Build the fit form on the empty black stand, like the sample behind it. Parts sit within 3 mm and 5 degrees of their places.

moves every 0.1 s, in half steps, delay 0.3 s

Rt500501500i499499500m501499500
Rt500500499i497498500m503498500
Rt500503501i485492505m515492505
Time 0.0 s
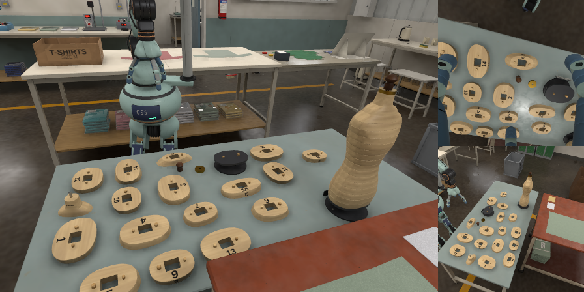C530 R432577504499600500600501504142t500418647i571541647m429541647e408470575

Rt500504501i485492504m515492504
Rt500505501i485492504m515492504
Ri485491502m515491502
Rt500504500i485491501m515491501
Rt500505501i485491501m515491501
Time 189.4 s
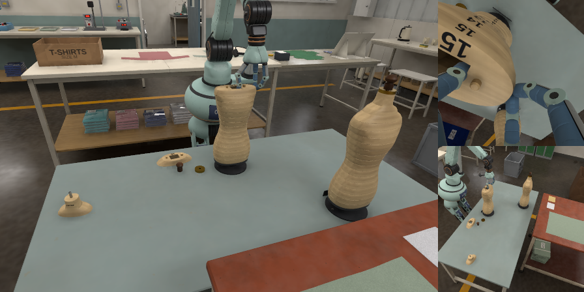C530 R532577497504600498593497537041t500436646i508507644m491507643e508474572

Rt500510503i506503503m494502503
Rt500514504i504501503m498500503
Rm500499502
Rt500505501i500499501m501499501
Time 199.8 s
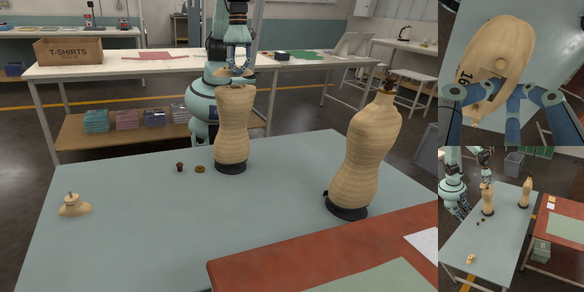C530 R513561487503599489531488406010t500478646i505507645m495506644e505473575

hold
R500500500
hold
hold
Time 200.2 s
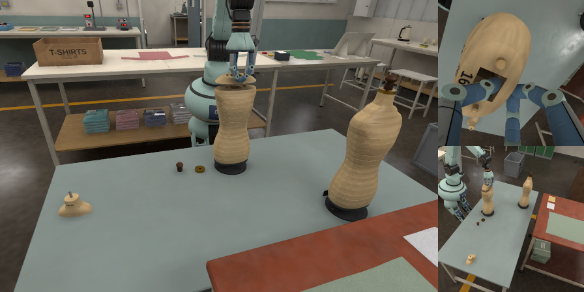C530 R516566482503599489531488406010t500478646i505506645m495506644e505474571

R500504500498498499500
R500508500497498498500
R502508501496500500500
R502508501496500500500
R500508500
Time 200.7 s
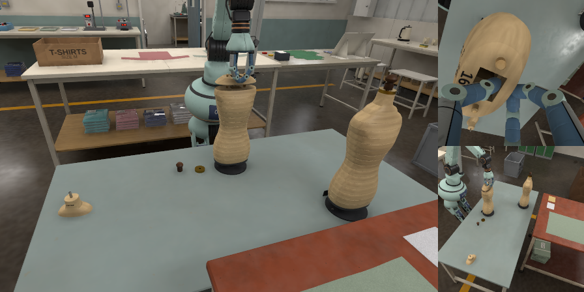C530 R516567482504599488531487406010t500478646i505507645m495506644e505474571

R500508500
R500508500
R500510500
R500510500
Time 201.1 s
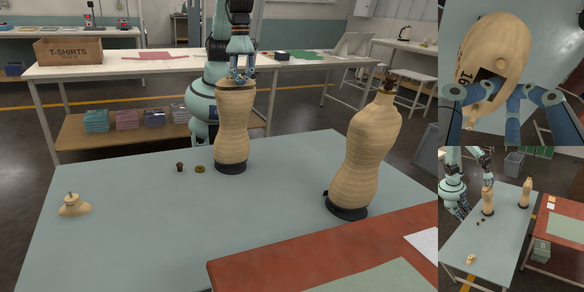C530 R516569482504599485531485406010t500478646i505507645m495506644e505474572

R500508500
R501508498500498500500
R501508498
hold
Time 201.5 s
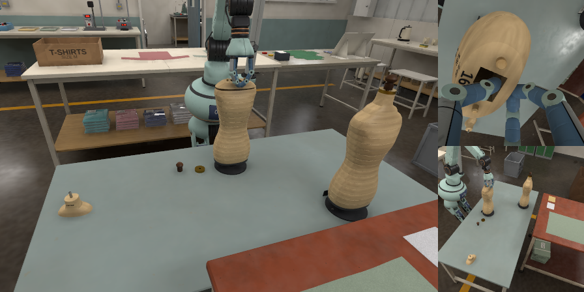C530 R516571482504599485531485406010t500478646i505506644m495506644e505474571

hold
R498502499t500504497i497495497m504495497
Rt500489499i507501500m493501500
R500502500t500491498i507501500
Rt500490499i507502500m492502500
Rt500496500i508503500m492504501
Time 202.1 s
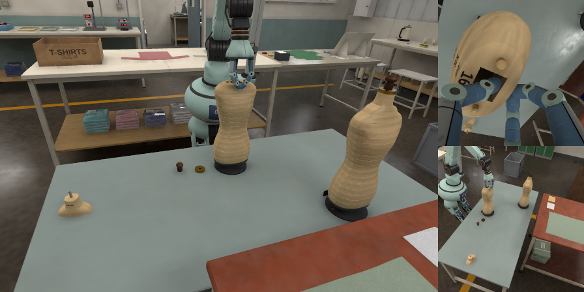C530 R516572482504599485532485407010t500477646i505506645m494506644e505475570

Rt500501502i509504501m491505502
Rt500506503i509505502m490505502
Rt500506502i510506502m490505502
Ri509505502m492505501
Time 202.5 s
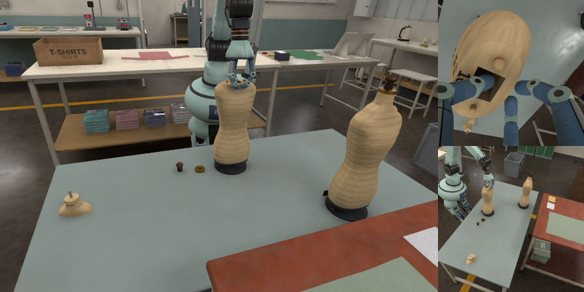C530 R516572482504599485532485407027t500467644i513508644m486508644e505475570

hold
hold
hold
R500490500
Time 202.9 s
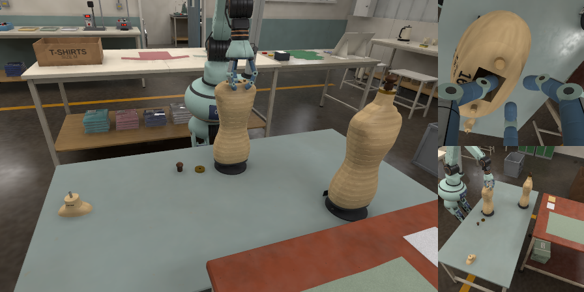C530 R516572482504599485532485407040t500473647i524514646m475514646e505475570

R498480499
R496470495500496500500
R491464488502490501500
R476462470503478502500
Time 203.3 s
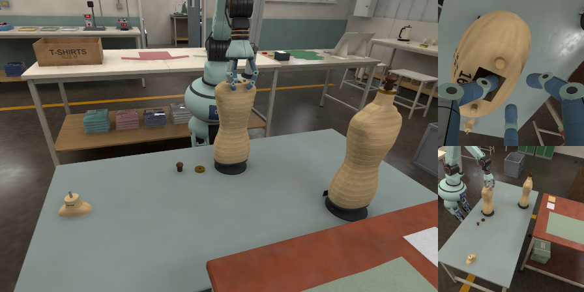C530 R516571482504599485532485407044t500473647i527516647m473516647e505475570

R461468452505468503500
R454486440507458504500
R451508437509450505500
R454534440508446507500
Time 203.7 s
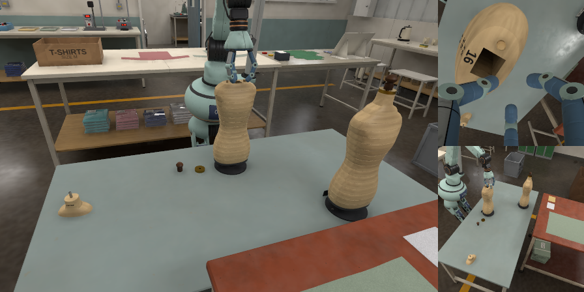C530 R514564479505599487540486410044t500473647i527516647m473516647e505475569

R456552444507444509500
R465558454505450508500
R471558462505458508500
R478550471501470505500
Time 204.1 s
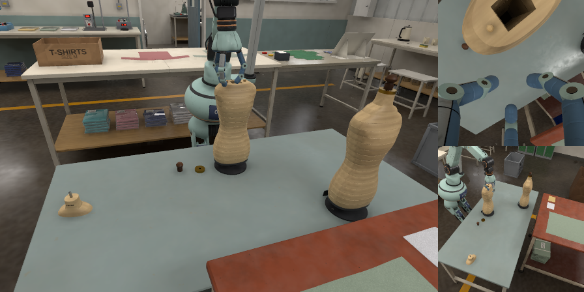C530 R503565466505600495570493429044t500473647i527516647m473516647e502483554

R483542478500478504500
R489526487501488503500
R495516492500494500500
R498508496500498500500
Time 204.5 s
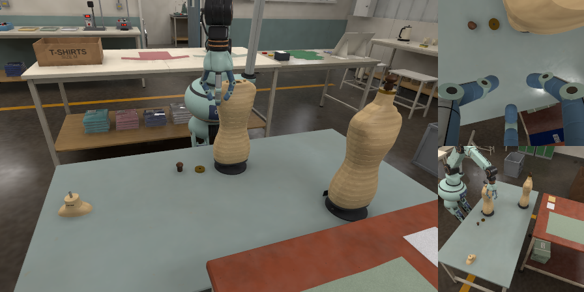C530 R496577458501600500589500454044t500473647i527516647m473516647e500492541

hold
hold
hold
B500498500
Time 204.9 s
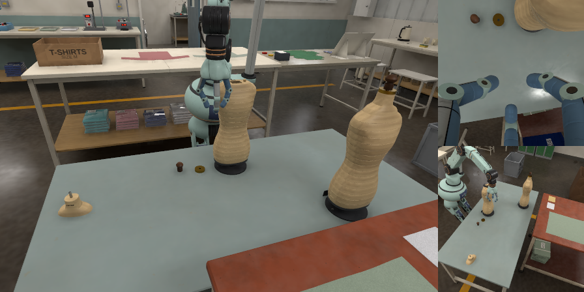C530 R495581456500600501592501460044t500473647i527516647m473516647e500494538

B500496500
B500493500
B501490500
B501487500
B500484500
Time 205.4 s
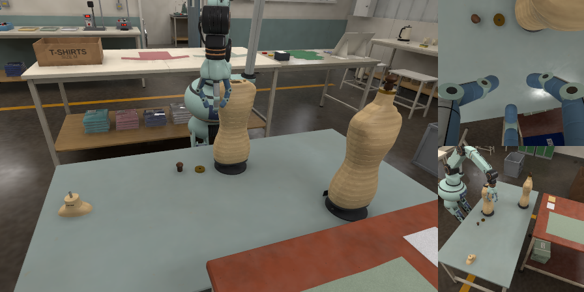C530 R494581455500600501592501460044t500473647i527516647m473516647e499494538

B500482500
B500479500
B500477500
B500474500
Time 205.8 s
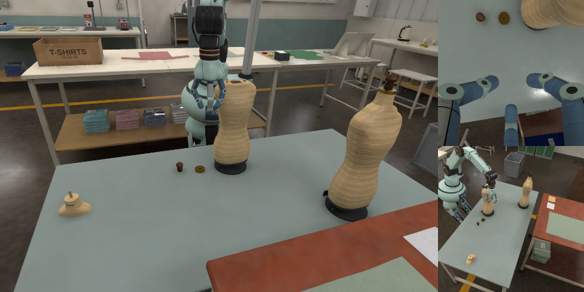C530 R489581453500600501592501460044t500473647i527516647m473516647e494494536

B501472500
B501470500
B501468500
R500500500 B500466500
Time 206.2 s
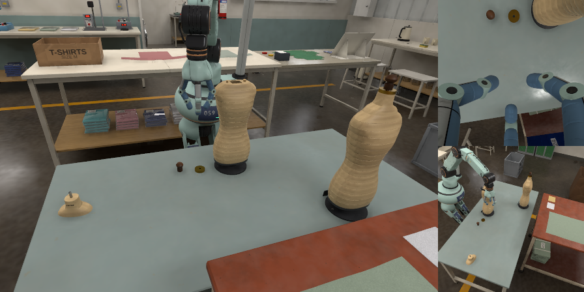C530 R480581450500600501592501460044t500473647i527516647m473516647e485494533

B500465500
B500465500
B501463500
B501461500
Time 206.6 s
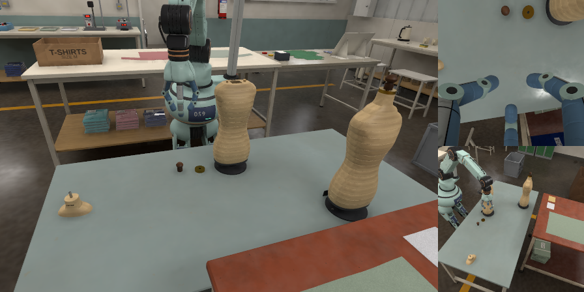C530 R467581446500600501592501460044t500473647i527516647m473516647e472494529

B501461500
B501460500
B500460500
B500460500
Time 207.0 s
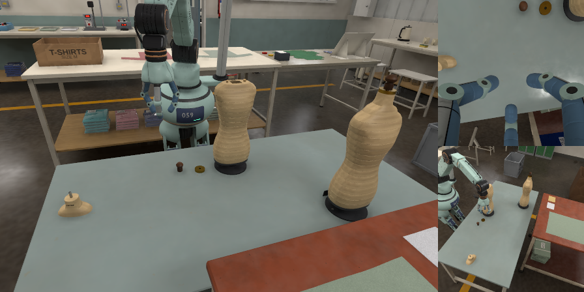C530 R452581441500600501592501460044t500473647i527516647m473516647e457494523

B501460500
B501461500
B501461500
B500462500
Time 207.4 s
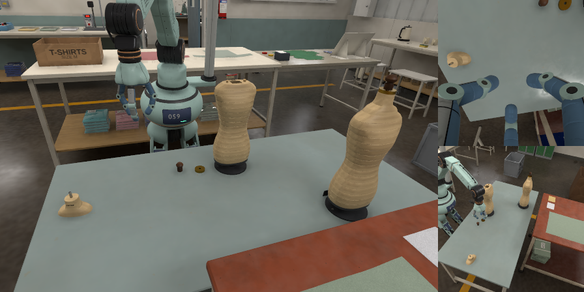C530 R437581436500600501592501460044t500473647i527516647m473516647e440494518

B500464500
B500464500
B501466500
B501468500
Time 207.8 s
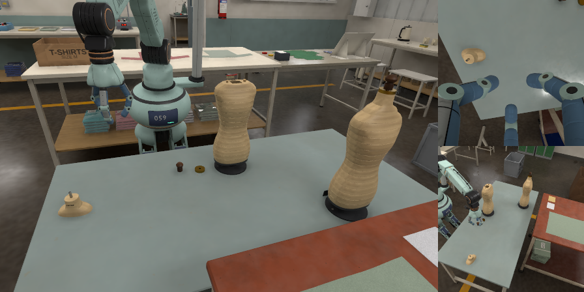C530 R419581429500600501592501460044t500473647i527516647m473516647e424494512

B501470500
B500471500
B500473500
B500476500
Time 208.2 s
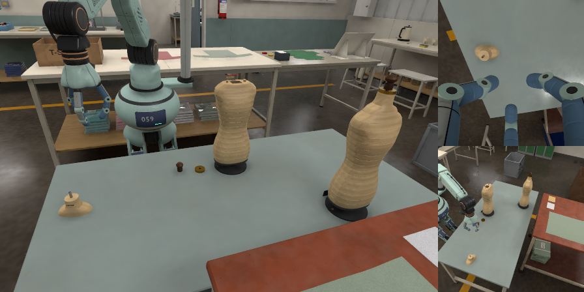C530 R405581424500600501592501460044t500473647i527516647m473516647e410494507

B501478500
B501481500
B500483500
B500486500
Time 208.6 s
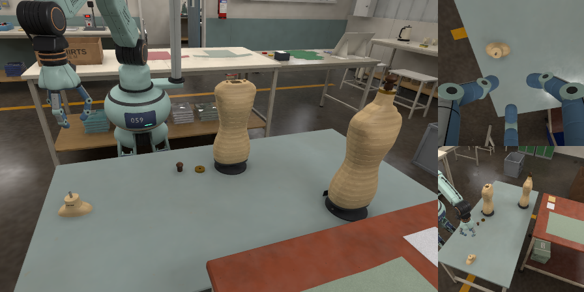C530 R395581421500600501592501460044t500473647i527516647m473516647e399494503

B500489500
B500492500
B500495500
hold
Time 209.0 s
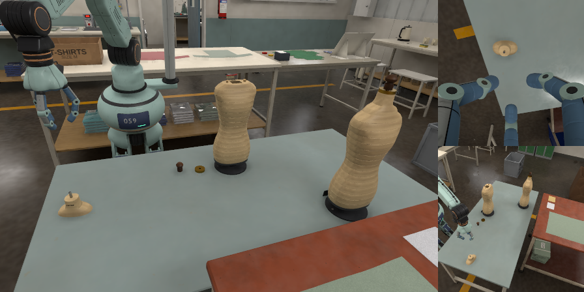C530 R387581418500600501592501460044t500473647i527516647m473516647e392494501

hold
hold
R500512500
R498528499
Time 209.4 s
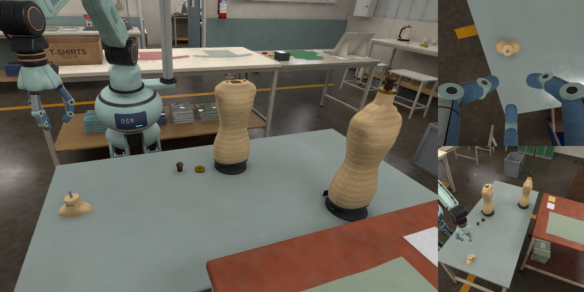C530 R384581417500600501592501460044t500473647i527516647m473516647e390494500

R497554498
R496576500
R496596500
R496604500
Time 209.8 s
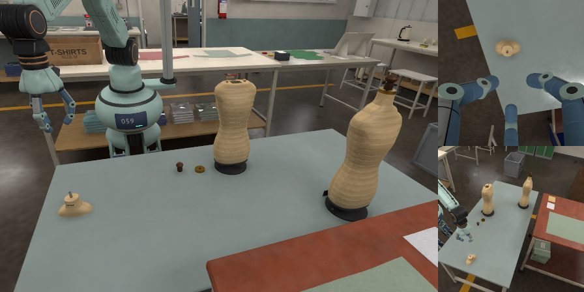C530 R384584417500600501592501460044t500473647i527516647m473516647e390495499

R495610497
R494606499
R496602500
R496592500497500501500
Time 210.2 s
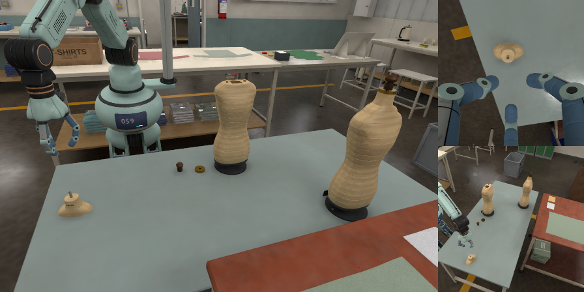C530 R383604417500600501592501460044t500473647i527516647m473516647e389501493

R497576501
R498558499499500502500
R498540499
R500524500
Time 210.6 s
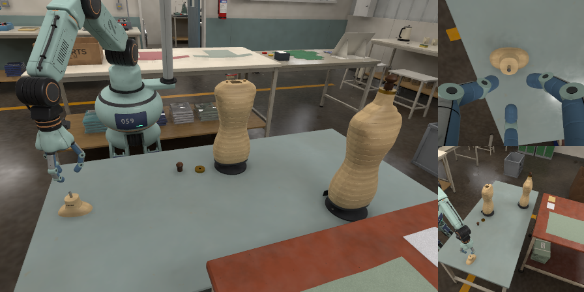C530 R383624417500600501592501460044t500473647i527516647m473516647e388512486

R500510500
hold
hold
R500522500t500492500i503502500m497501500
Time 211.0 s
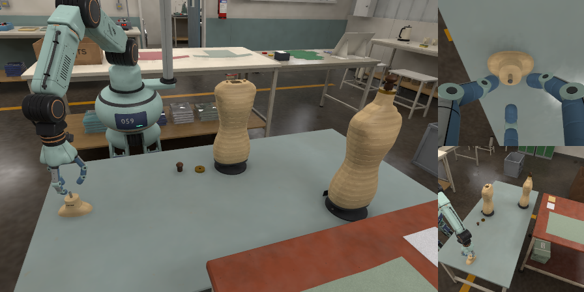C530 R382635417499600501592501460044t500473647i527516647m473516647e388517483

R498546499t500490500i505503500m495502500
R498554499m496502500
R498552499
R500540500
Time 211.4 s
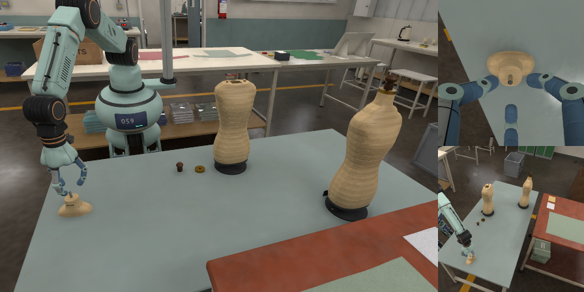C530 R382638417499600500592501460046t500472647i528516647m472516647e388518482

R500526500
R500514500
hold
hold
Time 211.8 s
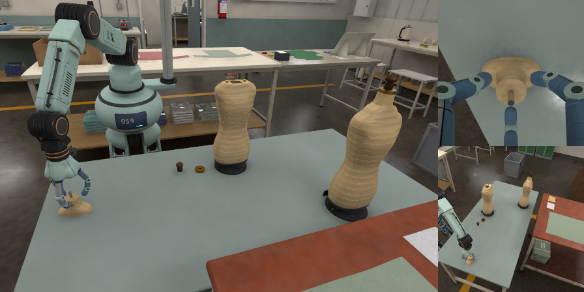C530 R382648416499600501592501460058t500464647i532518647m468518647e388525478

Rt500505500i495497500m505498500
hold
Rt500506500i495497500m505497500
Rt500505500i495497500m504497500
Rt500505500i495497500m504497500
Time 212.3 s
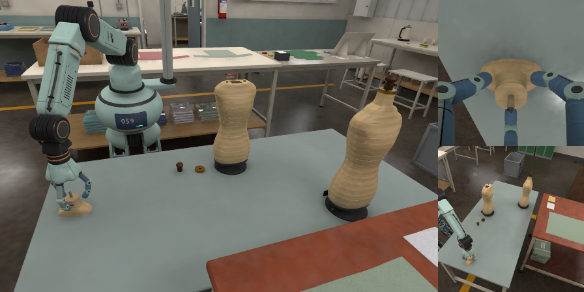C530 R382650416499600500592501460056t500465647i532518647m469518647e388527478

Rt500506500i495497500m505497500
Rt500500499i499500500m505497500
Rt500506497i492495496m507496497
R500502500t500512495i485491493m513492494
